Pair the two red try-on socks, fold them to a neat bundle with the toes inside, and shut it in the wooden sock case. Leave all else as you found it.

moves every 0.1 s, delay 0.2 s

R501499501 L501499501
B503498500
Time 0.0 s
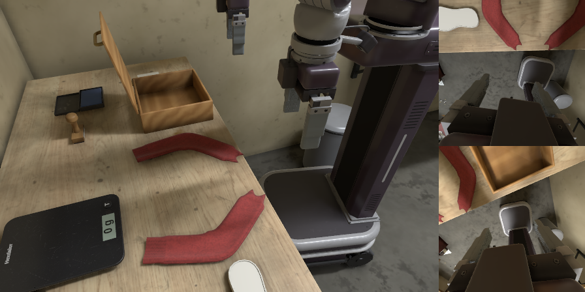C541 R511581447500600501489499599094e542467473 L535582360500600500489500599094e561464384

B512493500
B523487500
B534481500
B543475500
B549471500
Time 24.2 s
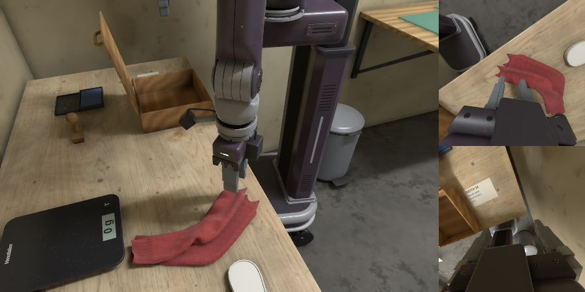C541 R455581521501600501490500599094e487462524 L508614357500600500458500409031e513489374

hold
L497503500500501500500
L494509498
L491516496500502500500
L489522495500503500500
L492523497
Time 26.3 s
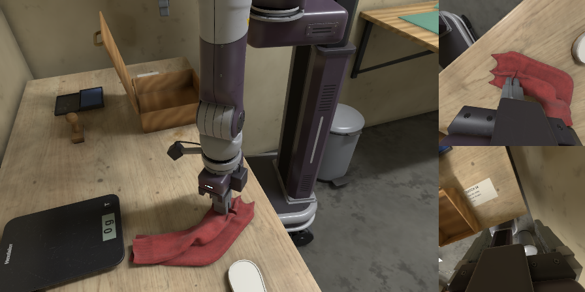C541 R455581521501600501490500599094e487462524 L501628351500600500455500411004e507503368

L504483497500503500500
L507483493500505500500
L511489488500508500500
L513497486500511500500
L509506489500509500500
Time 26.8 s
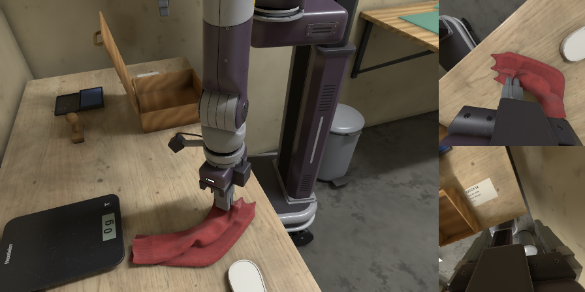C541 R455581521501600501490500599094e487462524 L503622349500600500452500413004e510498369

L504512494500505500500
L499513500500501500500
L498511504500499500511
L500506506
L503502507499500500515
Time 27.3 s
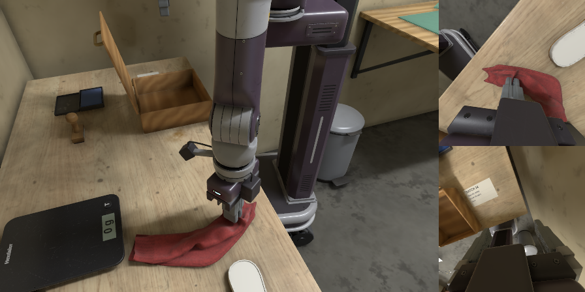C541 R455581521501600501490500599094e487461524 L506626344500600500442500419004e512502366

L505500508
L506498508
L504493505
L501486501
L497474495500503500500
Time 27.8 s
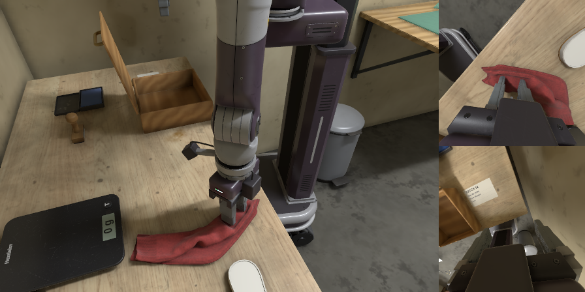C541 R455581521501600501490500599094e487462524 L507627348500600500442500419030e513503367

L493467488500507500508
L487474477501515500500
L482485468501520500500
L485493473500517500500
L491496483500511500500
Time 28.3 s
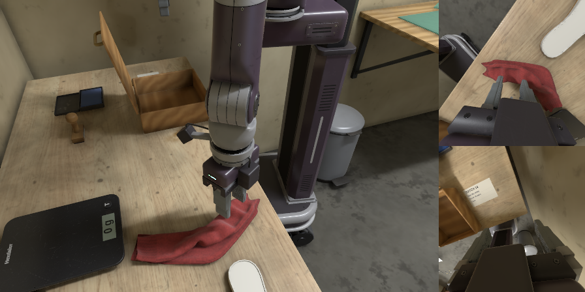C541 R455581522501600500490500599094e487462524 L504615342500600500433500426038e512494369

L496497493500505500500
L499498499499502500503
hold
hold
hold
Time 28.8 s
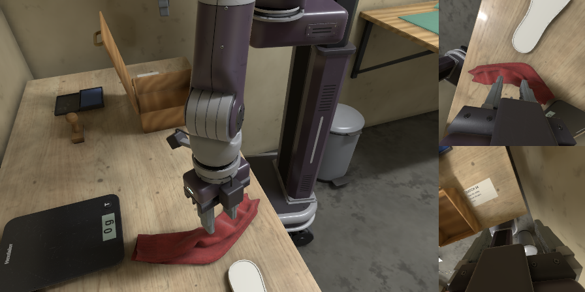C541 R455581521501600500490500599094e487462524 L500614333500600500420500440039e510496368

hold
hold
L499507502
L497516503500501501500
L497526503500502501500
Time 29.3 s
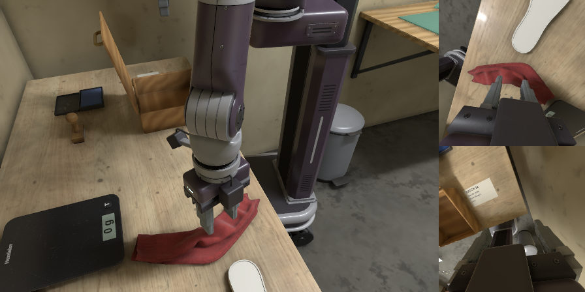C541 R455581521501600501490500599094e487462524 L500614333500600500420500440041e510496368

L497531503500502500500
L498525502
L499515501499501500489
L499505500
L498501499500500500490
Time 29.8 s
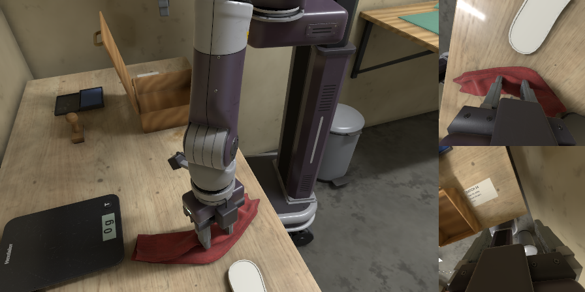C541 R455581521501600501490500599094e487461524 L498628334500600500419500442040e508507364

L496502498
L495501497500500500490
L495501497
L496501497500500500495
L496501497500500500495
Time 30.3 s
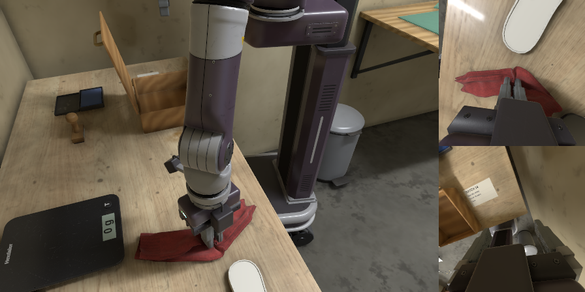C541 R455581521501600500490500599094e487462524 L496628333500600500418500442010e507509364

L496501498
L497501499
L498499499
L497493498500500500490
L494485496
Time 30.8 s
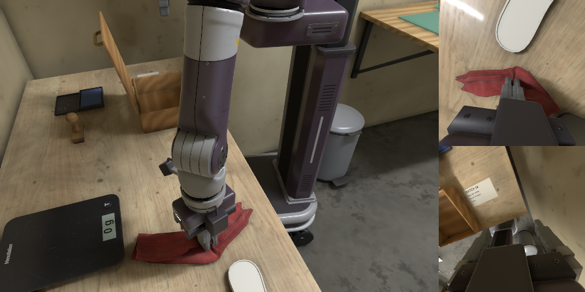C541 R455581521501600500490500599094e487462524 L494628331500600500418500442005e506510364

L490476494
L486469492
L483466489
L481466487
L478466485
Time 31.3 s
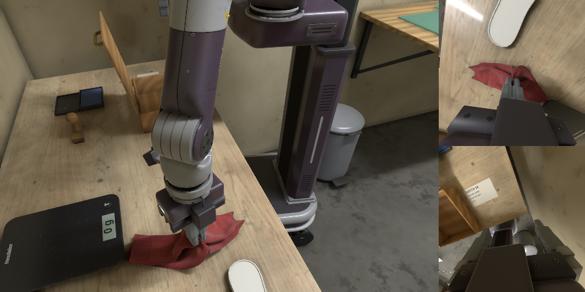C541 R455581521501600501490500599094e487462524 L489617328500600500418500442005e504504366

L477467485
L481474488
L487482491
L494491496
hold
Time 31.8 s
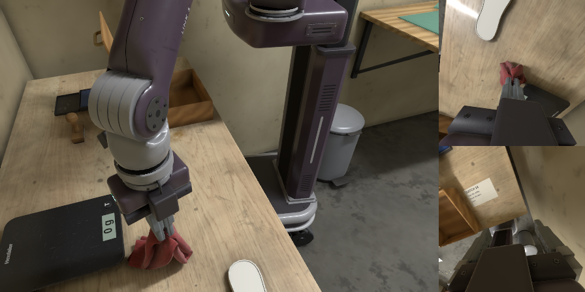C541 R455581521501600501490500599094e487461524 L478601320501600500418501442005e500499368

hold
hold
hold
hold
hold
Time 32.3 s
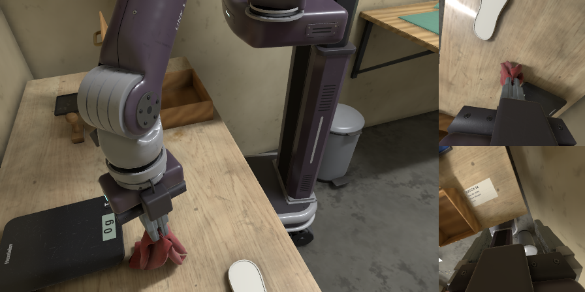C541 R455581521501600501490500599094e487461524 L477600319500600500418500442005e500499368

hold
hold
hold
hold
L503505503
L507512505
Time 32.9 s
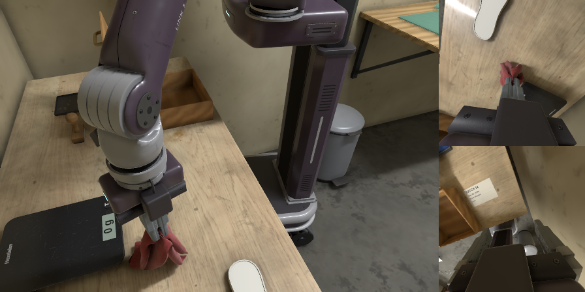C541 R455581521501600501490500599094e487461524 L477600319500600500418500442005e500499368

L512519508
L516522511
L519523514
L520522514
L520520514
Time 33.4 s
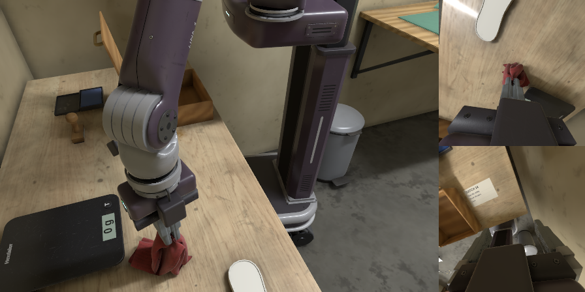C541 R455581521501600501490500599094e487461524 L481608322500600500418501442005e501501367

L519519514
L518518513
L518517512
L515514511
L512511509500500500510
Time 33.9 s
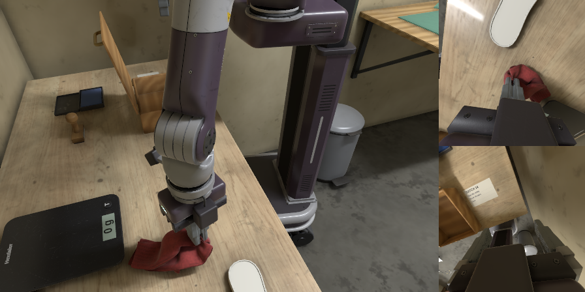C541 R455581521501600501490500599094e487462524 L491620329500600500418500442005e505504366

L508505506500500500508
L506500504500500500513
L505497504
L505494504500500500515
L503485502
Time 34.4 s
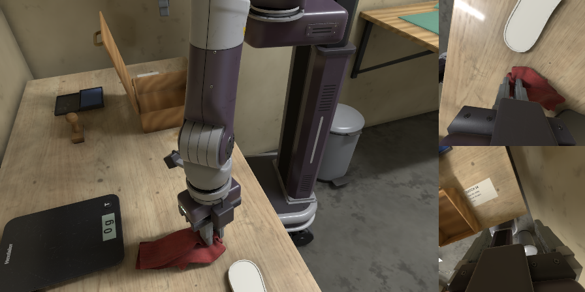C541 R455581521501600501490500599094e487462524 L497625333500600500418500442015e508506365

L499476501500502500519
L488473497500512500500
L477476494500522500504
L469483491500528500500
L468490490500529500500
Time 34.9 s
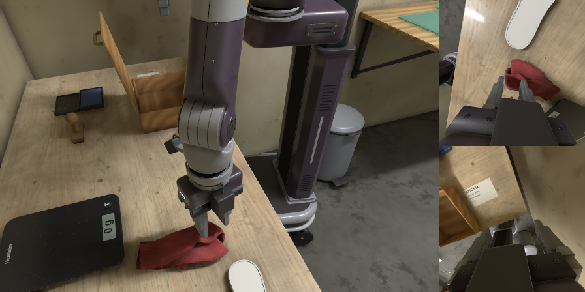C541 R455581521501600501490500599094e487462524 L496616333500600500414500449035e508499367

L476495493500522500500
L485497496500514501500
hold
L499498501
L500499501500500500500
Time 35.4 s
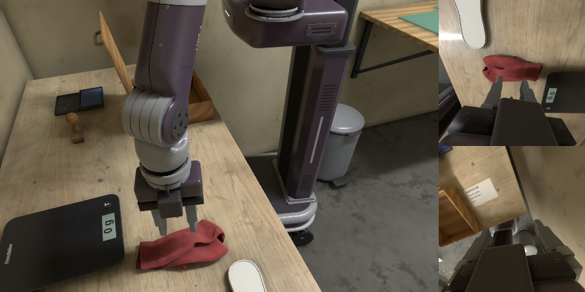C541 R455581521501600501490500599094e487461524 L482612329500600500401500489039e501500369

hold
hold
L502504500
L503510499
L504519497
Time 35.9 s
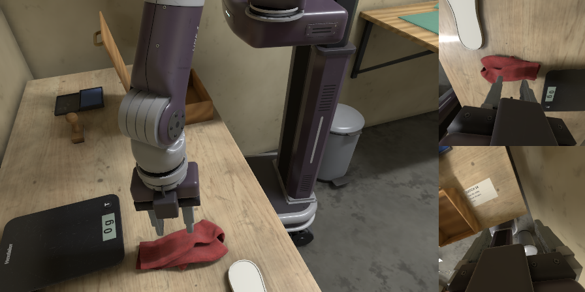C541 R455581521501600501490500599094e487462524 L481612329500600500400500491039e500500369

L505526496
L504527498
L502522500
L502515501
L501508501499500500490
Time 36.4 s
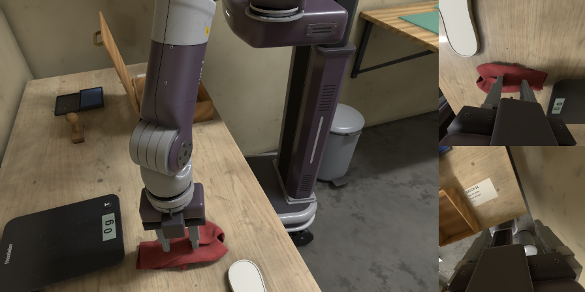C541 R455581521501600501490500599094e487461524 L483623327500600501400500491039e500510365

L501504501
hold
hold
L501502501500500501490
hold
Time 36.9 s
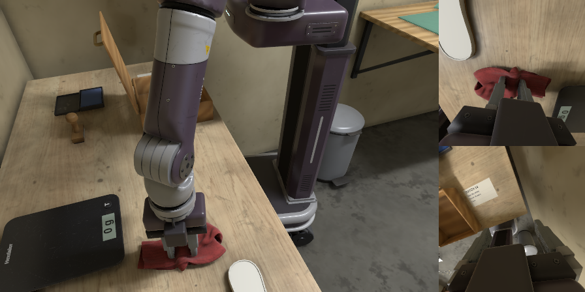C541 R455581522501600500490500599094e487461524 L483627327500600500400500491030e500514364

L500502501500500500490
hold
L501502501500500500493
L501502501500500500493
hold
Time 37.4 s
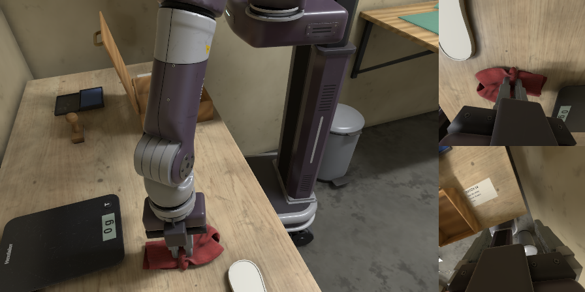C541 R455581522501600500490500599094e487462524 L483627327500600500400500491013e500514364

L501502502500500500495
L501501502500500501495
L501495502
L501487502
L501476502
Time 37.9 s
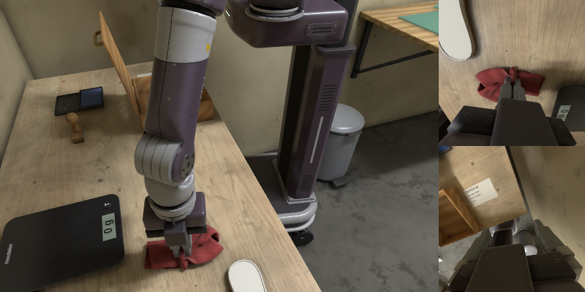C541 R455581521501600500490500599094e487462524 L483626327500600500400500491008e500513365

L500467504
L500459509
L500452513501499499500
L500447518501498499500
L499447525
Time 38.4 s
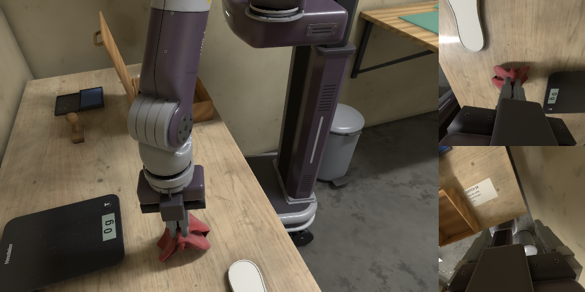C541 R455581521501600501490499599094e487462524 L483611329499600499400499491008e501501368

L499455538501498500500
L499466549501497500500
L498480557501497500500
L498491561501497500500
L498497562501496500500
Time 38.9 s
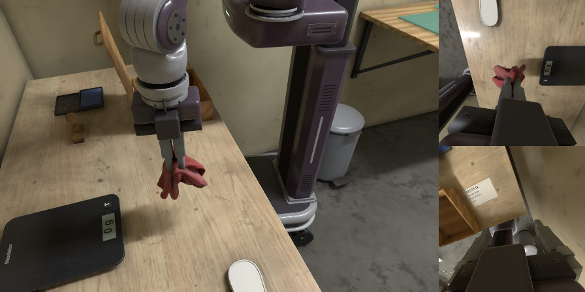C541 R455581521501600501490499599094e487462524 L482588348500600499401500486008e504477384

L498498562501496500500
L498498562502497500500
L498498562502497500500
L498498562501496500500
L498498562501496500500
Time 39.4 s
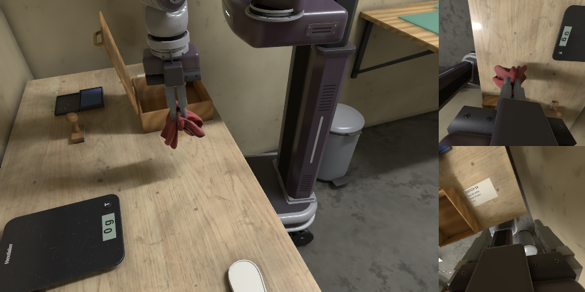C541 R455581521501600501490499599094e487462524 L480587381500600499402500481008e502468402

L499499562501497500500
L499499562502497500500
L498500562502497501500
L498501562502497501500
L499503562502497500500
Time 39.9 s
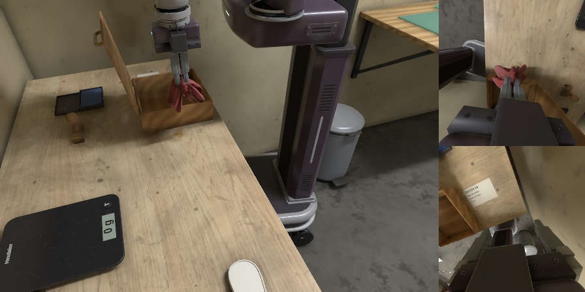C541 R455581522501600501490500599094e487462524 L478586414500600498403500475008e500464420

L498504561502497500500
L498505558502497500500
L499505552502497500500
L500503538
L499501524
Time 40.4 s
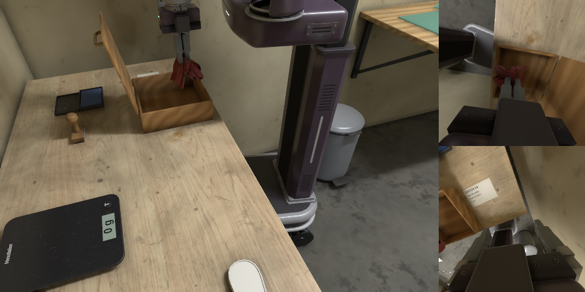C541 R455581522501600501490500599094e487461524 L476589445500600498405500470008e497465439

L500501512
hold
hold
hold
hold
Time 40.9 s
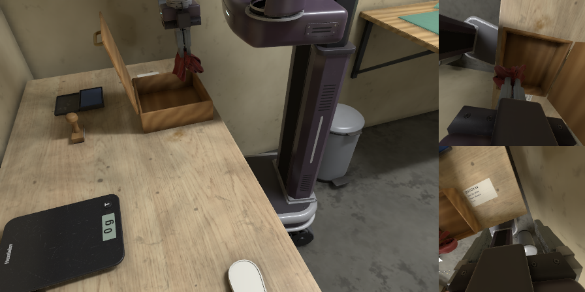C541 R455581522501600500490500599094e487462524 L475590454500600500405500469008e496466446

hold
hold
L501500499
hold
hold
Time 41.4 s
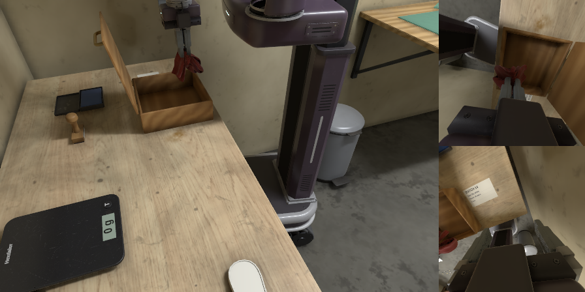C541 R455581522501600500490500599094e487462524 L475590454500600500405500469008e496466446

hold
hold
L497505497500499500500
L493513495500498500500
L492524494
L491533494500499501500
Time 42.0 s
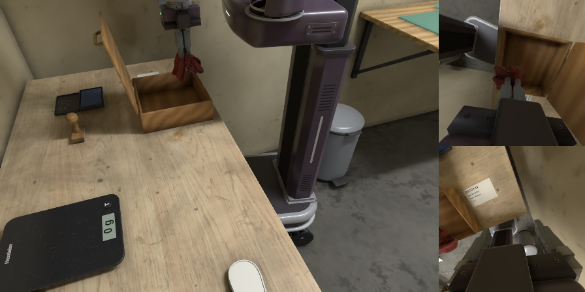C541 R455581522501600500490500599094e487461524 L475591454500600500405500468008e495467446

L491537495
Re499500500 L491536495e478533502
Re498500500 L485529494499499502500e485529498
L479521492
L476517491499500503500
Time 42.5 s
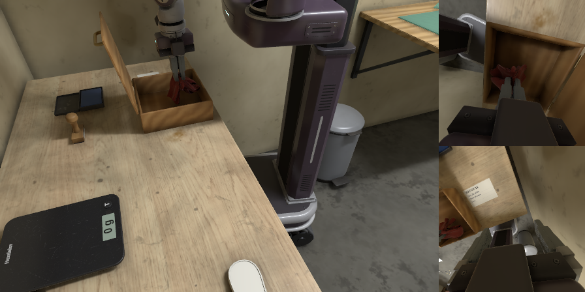C541 R455581522501600500490500599094e487461524 L469608451501600500406501467008e481482448

L476515491
L478513492500500503500
L479512493
L483511495499500502500
L487508496499500502510
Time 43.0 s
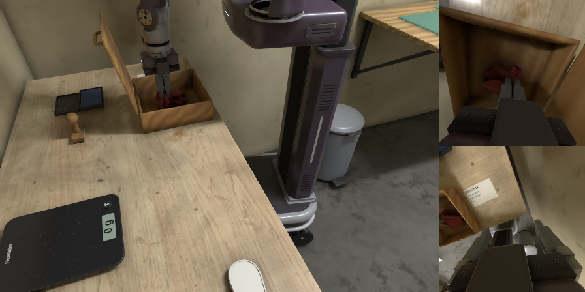C541 R455581522501600500490500599094e487461524 L458619446497600499406497467008e474493444

L492504497500500502506
L495500498500500501510
L495497498
L496494498500500501505
L498484499
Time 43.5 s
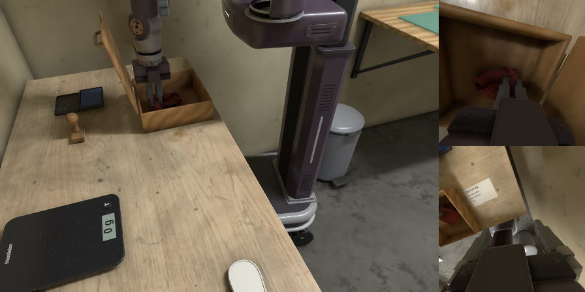C541 R455581522501600500490500599094e487461524 L451623444495600498406495467026e472498443

L500471500500500500500
L501460500
L501451500
L501444500500500500500
L500440500499500501500
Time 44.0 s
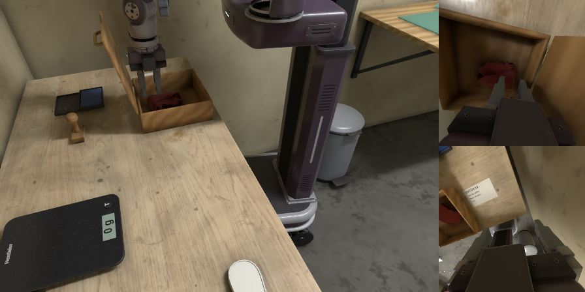C541 R455581522501600500490500599094e487461524 L450611444494600498406494467031e476488442

L497438499499500502500
L494437498499500503500
L490438496498500505500
L486440494497500506500
L474447491497500507500
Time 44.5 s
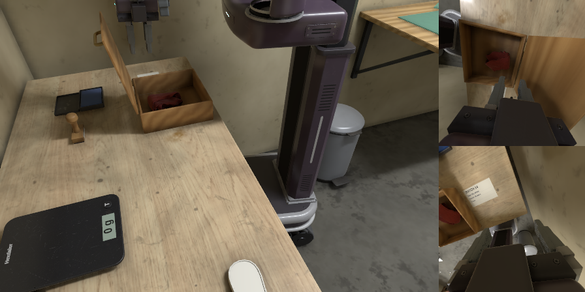C541 R455581522501600500490500599094e487461524 L448579443490599497406490467031e495466439

L462459487497500507500
L453478484498499505500
L451494484498499504500
L462500487
L477500491499500502500
